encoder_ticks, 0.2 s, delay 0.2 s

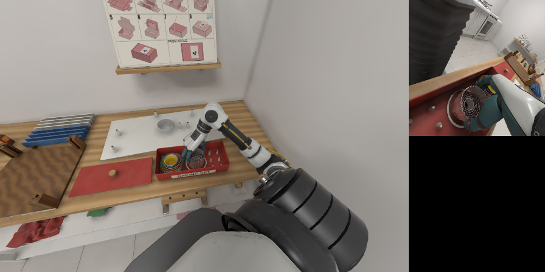R joints 10 42 121 84 -102 -53, 363 -252 72, 0 0 -100, 0 100 0, 76, tips 15 1 125, 24 92 125, 6 92 125, -10 42 56, -22 42 51. Torso joints 359. Base. Camera 67 -55 608, 51 -43 -75, -63 -78 2
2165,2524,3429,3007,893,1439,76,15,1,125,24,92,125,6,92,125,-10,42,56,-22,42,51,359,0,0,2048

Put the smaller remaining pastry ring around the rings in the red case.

2143,2483,3400,2954,891,1391,62,16,17,126,23,85,126,6,83,124,-10,42,56,-22,42,51,359,0,0,2048
